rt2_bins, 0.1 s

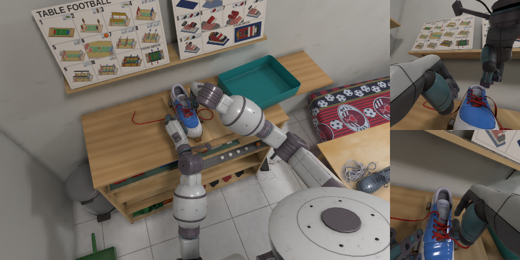R 875 7 909, 14 16 -98, 93 -36 7, 1, tips 24 43 134, 27 74 135, 9 55 93. L 834 101 897, 86 -29 -41, -51 -49 -71, 0, tips 30 -55 100, 26 -60 154, 8 -55 93. Base. Camera 176 271 1826, 51 -20 -84, -37 -93 0

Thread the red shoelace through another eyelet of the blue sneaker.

0 129 131 127 116 132 135 252 128 128 128 128 128 128 128 128 128 128 128 128 128 128 128 255 128 128 128 128 128 128 128 128 128 128 128 128
